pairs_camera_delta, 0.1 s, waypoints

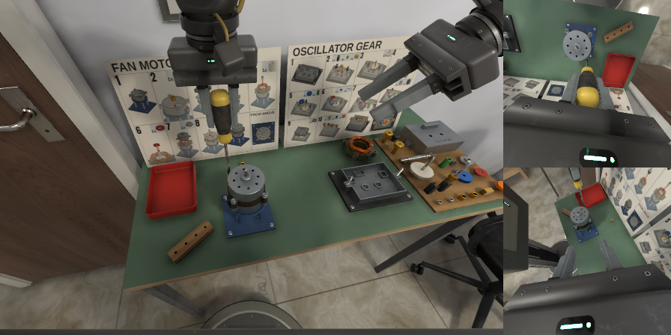R 195 -105 339, -71 45 54, 1 -77 64, 46. L -50 -84 363, 0 64 76, -99 8 -7, 29. Base. Head 0 50. Camera 509, 0 -64 -77

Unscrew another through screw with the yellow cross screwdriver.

R: position x=+0 y=+0 z=+0 rotation rx=+0.0 ry=+0.2 rz=-0.2 | L: position x=+0 y=+6 z=+6 rotation rx=+0.0 ry=-1.3 rz=-1.6 grip=-29 | head pan=+0.1 tilt=-0.4
